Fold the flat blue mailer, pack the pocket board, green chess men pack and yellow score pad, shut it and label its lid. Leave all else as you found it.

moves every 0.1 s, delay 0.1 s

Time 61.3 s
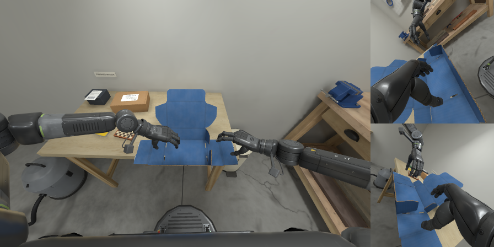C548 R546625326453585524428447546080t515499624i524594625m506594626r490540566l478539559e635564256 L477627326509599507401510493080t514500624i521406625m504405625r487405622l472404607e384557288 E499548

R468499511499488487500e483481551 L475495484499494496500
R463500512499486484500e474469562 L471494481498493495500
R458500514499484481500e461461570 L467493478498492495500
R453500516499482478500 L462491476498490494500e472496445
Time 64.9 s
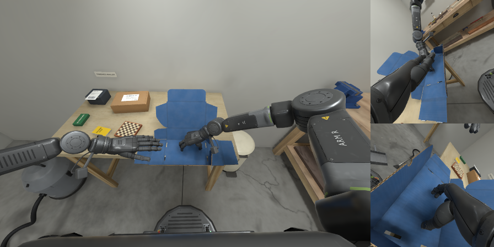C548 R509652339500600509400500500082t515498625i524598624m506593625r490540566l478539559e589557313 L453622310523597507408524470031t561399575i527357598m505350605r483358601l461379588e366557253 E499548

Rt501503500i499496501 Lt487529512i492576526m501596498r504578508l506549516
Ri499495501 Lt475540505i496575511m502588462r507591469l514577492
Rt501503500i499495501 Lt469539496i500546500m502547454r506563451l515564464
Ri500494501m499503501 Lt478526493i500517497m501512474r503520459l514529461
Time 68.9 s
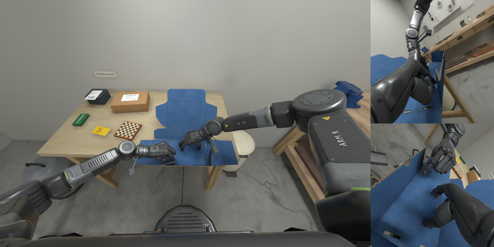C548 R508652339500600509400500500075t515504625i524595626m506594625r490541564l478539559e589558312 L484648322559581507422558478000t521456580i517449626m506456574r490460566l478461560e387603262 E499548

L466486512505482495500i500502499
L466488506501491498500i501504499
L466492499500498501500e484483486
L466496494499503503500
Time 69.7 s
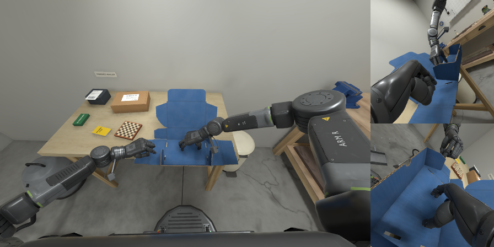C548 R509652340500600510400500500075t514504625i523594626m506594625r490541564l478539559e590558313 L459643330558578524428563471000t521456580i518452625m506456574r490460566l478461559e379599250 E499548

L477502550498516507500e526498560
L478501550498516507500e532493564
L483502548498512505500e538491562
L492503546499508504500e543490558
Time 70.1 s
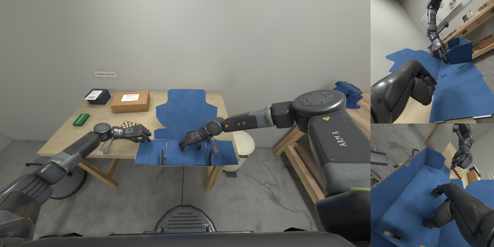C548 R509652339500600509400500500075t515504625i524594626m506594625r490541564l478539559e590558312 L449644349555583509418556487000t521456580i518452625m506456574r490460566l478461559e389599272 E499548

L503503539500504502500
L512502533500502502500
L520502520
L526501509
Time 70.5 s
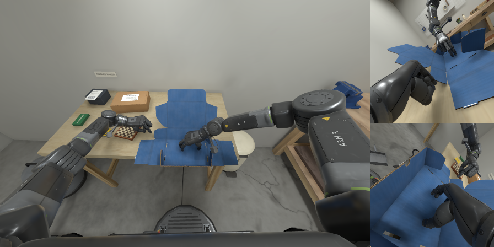C548 R509652339500600509400500500075t515504625i524594626m506594625r490541564l478539559e590558312 L448645364554584504416554493000t521456580i518452625m506456574r490460566l478461559e406595292 E499548

L521501501
L512499500
L503499500
hold
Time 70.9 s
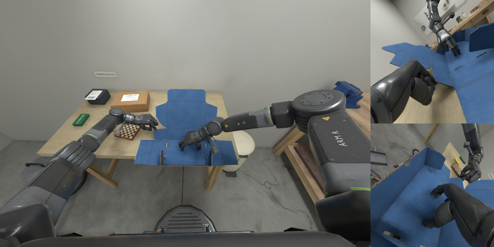C548 R508652339500600509400500500075t515504625i524594626m506594625r490541564l478539559e590558312 L456645367553585504415553493000t521456580i518453624m506456574r490460566l478461559e410595295 E499548

hold
Li499500500
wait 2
L502500499
Li499499500
hold
L501499499
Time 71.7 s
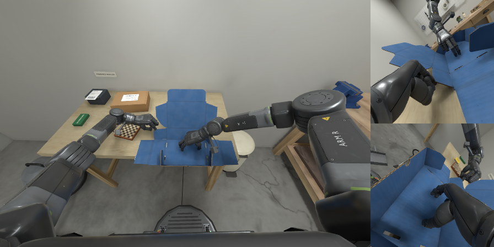C548 R508652339500600509400500500075t515504625i524594626m506594625r490541564l478539559e590558312 L456645367553585504415553493000t521456580i517453624m506456574r490460566l478461559e410595294 E499548

Li499498501
L500499496500499499500
L500500484500498497500
L501499471501495494500
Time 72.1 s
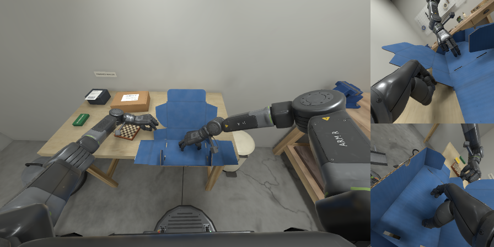C548 R508652339500600509400500500075t515504625i524594626m506594625r490541564l478539559e590558312 L456645366553585504416553493000t521456580i517452625m506456574r490460566l478461559e409596293 E499548

L506496463501492492500e460517451
L513492463502488491500
L523489467501487492500i500501500
L531490473502487494500
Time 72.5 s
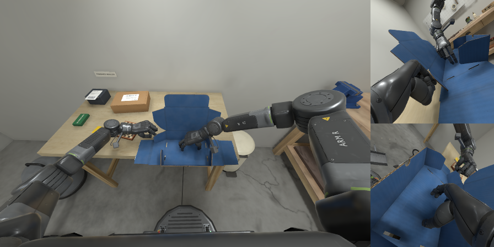C548 R509652339500600509400500500075t515504625i524594626m506594625r490541564l478539559e590558312 L459643353560579513423562484000t521456580i517452625m506456574r490460566l478461559e396602277 E499548

L537494481503491497500
L539500488504494499500i499499500
L538507495506499501500i499498501e511511500
L535512500510501502500e516513504
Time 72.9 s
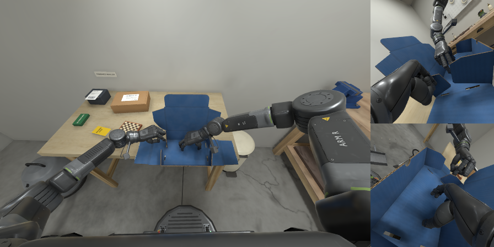C548 R509652340500600509400500500075t514504625i524594626m506594625r490541564l478539559e590558312 L473642347561576523427565478000t521456580i518454624m506456574r490460566l478461559e392606266 E499548

L530514506517501503500i499497501e521517502
L526514510521499504500e523520498
L520512515521496506500e521517498
L515510516516494507500
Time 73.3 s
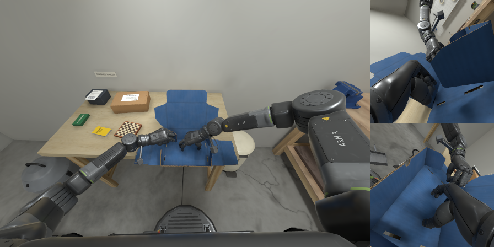C548 R508652339500600509400500500075t515504625i524594626m506594625r490541564l478539559e590558312 L484647350557571540424565493000t521456580i517452625m506456574r490460566l478461559e399613267 E499548

L508505511509496505500
L501500502501499501500
L492493490490504496500
L483488484482506493500
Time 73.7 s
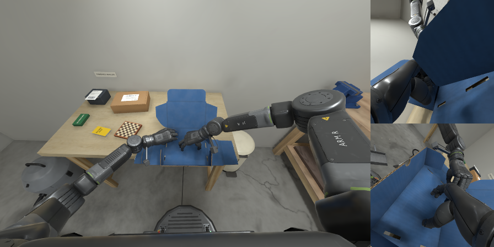C548 R508652339500600509400500500075t515504625i524595626m506594625r490541564l478539559e589558312 L486649353553570549422562496000t521456580i517451625m506456574r490460566l478461559e403616267 E499548

L475484485477504493500
L469483490478501495500
L467484496483498496500i500501500e476480498
L466489502490499497500e483485499
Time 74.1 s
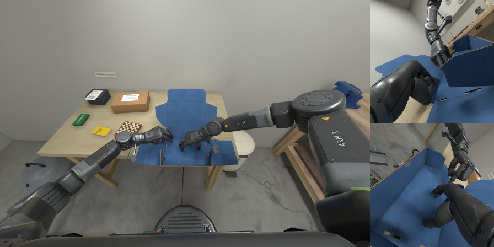C548 R508652339500600509400500500075t515504625i524594626m506594625r490541564l478539559e590558312 L476643347560575526427565481000t521456580i517451625m506456574r490460566l478461559e395609266 E499548

L466495509495503499500
L466498510498507500500
L464494501499504501500
L463487488498498499500
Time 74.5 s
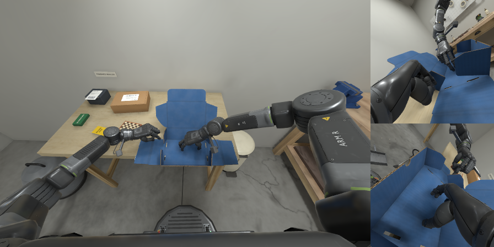C548 R508652339500600509400500500075t515504625i524594626m506594625r490541564l478539559e590558312 L462641349563576518427565479000t521456580i517452625m506456574r490460566l478461559e391604267 E499548

L464483473496490497500e467482458
L468483464495483494500e467484443
L473485461494479493500e471484435
L476487461494479493500
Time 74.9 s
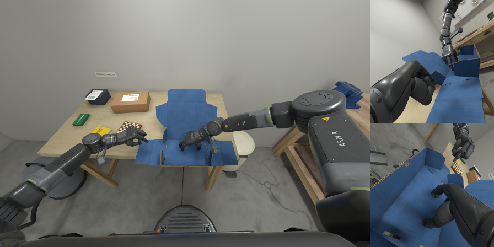C548 R509652339500600509400500500075t515504625i524594626m506594625r490541564l478539559e590558312 L448635338563574524435567465000t521456580i517452625m506456574r490460566l478461559e380599253 E499548

L479487464494480493500
L480488468495482494500
L482490471496483494500
L487493480497487496500
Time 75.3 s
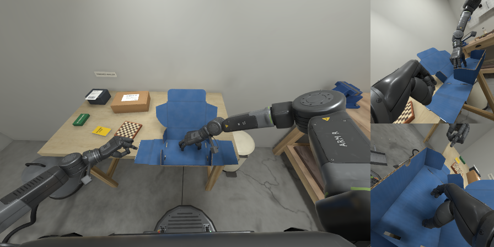C548 R509652340500600509400500500075t514504625i523594626m506594625r490541564l478539559e590558312 L439629325562570535453569445000t521456580i517452625m506456574r490460566l478461559e373591230 E499548

L495497490
hold
hold
hold
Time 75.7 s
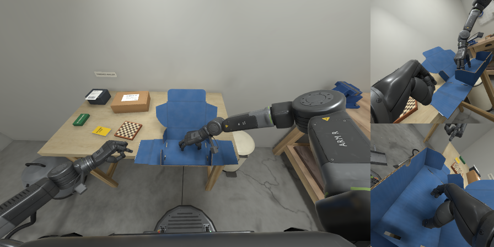C548 R509652340500600509400500500075t514504625i523594626m506594625r490541564l478539559e590558312 L437628321561569539460569440000t521456580i517452625m506456574r490460566l478461559e373588221 E499548

hold
hold
L501500502
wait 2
L501500501
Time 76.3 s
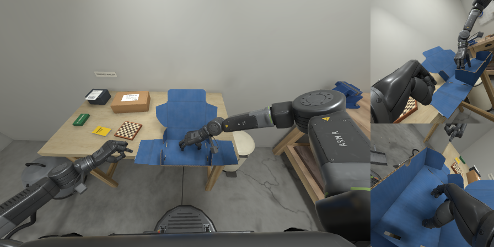C548 R509652340500600509400500500075t514504625i523594626m506594625r490541564l478539559e590558312 L437628321561569539460569440000t521456580i517452625m506456574r490460566l478461559e373589221 E499548

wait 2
Li500499500
Lt500500510i499488503m500500506r500500502
Lt497512534i500472505m499495525r500501518l500502509
Lt495539542i501454501m498471544r498485543l499496532
Lt495551530i503457497m498448541r497454551l496468547
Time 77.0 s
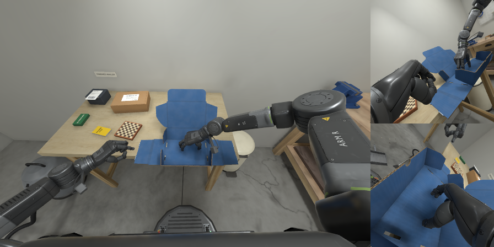C548 R509652340500600509400500500075t514504625i523594626m506594625r490541564l478539559e590558312 L437628321561569539460569440002t520460604i516432629m505455592r490462579l478463566e373589221 E499548

Lt497542510i504471495m499450523r497440534l492436532
Lt499522499m500470507r500455511l496446511
Lt500509498m500484500r501477500l498472495
Lt500504499r500488498l500489495
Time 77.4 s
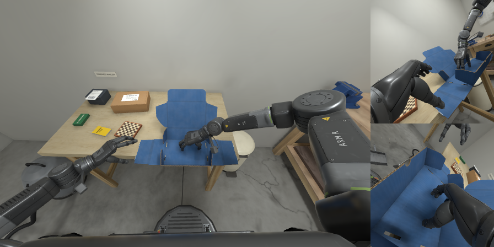C548 R509652340500600509400500500075t514504625i523594626m506594625r490541564l478539559e590558312 L437628321561569539460569440096t515510624i520396625m504400626r487402623l472404607e373589221 E499548

Ll500493496
L502507495501497496500t500494502i500505501m500505500r500503499l500509504
L503522484505491487500t500489502i500510501m500512500r500511500l501509505
L504537472508485479500t500489501i500510500m500512500r500512500l500510504
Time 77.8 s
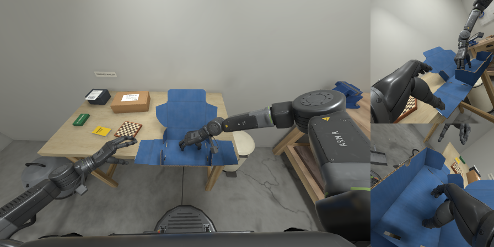C548 R509652339500600509400500500075t514504625i524594626m506594625r490541564l478539559e590558312 L437630320562567542464571440095t515509624i520400626m504398625r487397622l473405607e374590220 E499548

L505544466509483475500t500489500i501506499m500512500r500511500l500505501
L506546466510482474500t499491499i501507499m500511500r500511500l500505501
L507546471509483475500t499492500i500503500m500505500r500505500e595548474
L508547478508484477500t500496500i500504500m500504500r500504500e593541493
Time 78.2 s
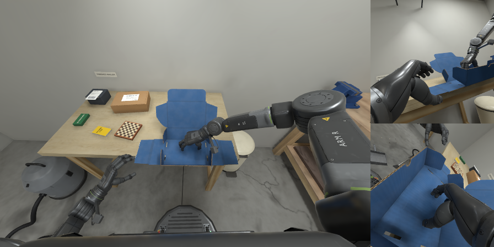C548 R509652340500600510400500500075t514504625i523594626m506594625r490541564l478539559e590558313 L439645308567537564503585447067t515495624i521411626m504414625r487413622l473413609e403614200 E499548

L510547488506487480500t500499500i500501500m500501500e579534512
L511544499504489484500t501491500i500505500m500503500e557526527
L509542508503492487500t500499500i500502500m500501500e543522537
L508534515502494490500t500494500i500503500m500502500e532518541
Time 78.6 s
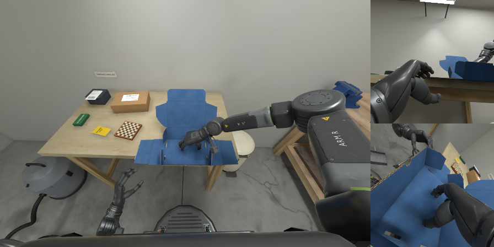C548 R508652340500600510400500500075t514505625i523595626m506594625r490541564l478539559e589558313 L441663304561514578534584458058t515488625i521415626m504416625r488415622l473413609e434628202 E499548

L506523521501497494500t500503500i500501500m500499500e521513537
L504511525500498497500m500499500
L501504528
L501502527499500500500i500499500
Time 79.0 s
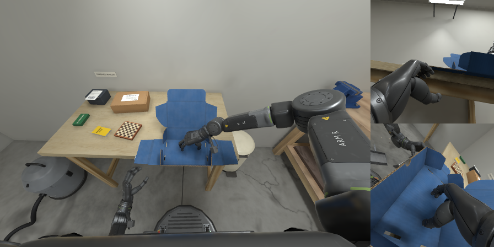C548 R508652340500600510400500500075t514504625i523595626m506594625r490541564l478539559e589558313 L443670312558508581543582461059t515490625i521416626m504416625r488415622l473413609e443633216 E499548

L500500518
hold
hold
hold
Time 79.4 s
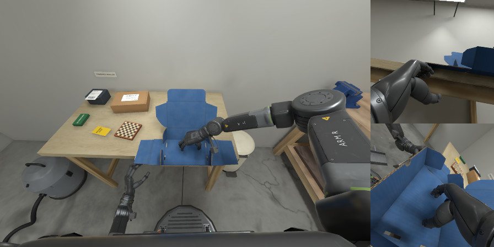C548 R508652340500600509400500500075t514504625i523595626m506594625r490541564l478539559e589558312 L443671317559508581543581461060t515490625i521415626m504416625r488415622l473413609e443634222 E499548

R505508499 L499489501500498500500
L499477502501497500500
R505507499 L501469502502496499500
L503467503502497499500e506495478
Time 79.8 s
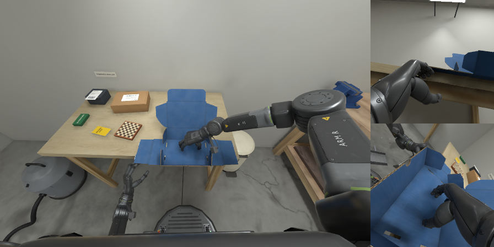C548 R509652340500600509400500500075t514505625i523595626m506594625r490541564l478539559e590558312 L443665318557508582544582462060t515490625i521416626m504416625r488415622l473413609e444634219 E499548

L504466503500500502500e496494476
L505467502498505506500e486493476
L506469503496509509500e478492481
L507471504496513511500
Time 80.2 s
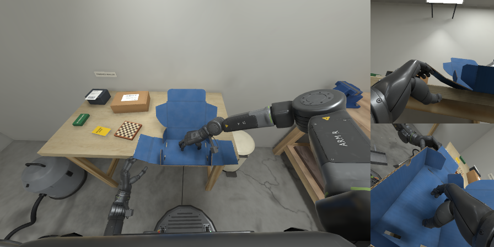C548 R509652340500600509400500500075t514505625i523595626m506594625r490541564l478539559e589558312 L444653318558511581539583460060t515490625i521416626m504416625r488415622l473413609e444632210 E499548

L507472507497518515500
L507474509497523519500e449494508
L508476512498524521500e450494517
L509479513499522520500
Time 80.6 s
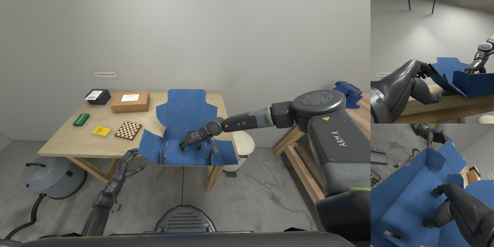C548 R509652340500600510400500500075t514504625i523595626m506594625r490541564l478539559e590558313 L447643320572529562509586450059t515490625i521416626m504416625r488415622l473413609e428629208 E499548

L511481514500520519500i500499499
Rt501498499m500499500 L513482515500519518500
Ri500498500l501500499 L516483516501518518500i501498500
R504507499t501498500r500500499 L518484517502518517500i501497500
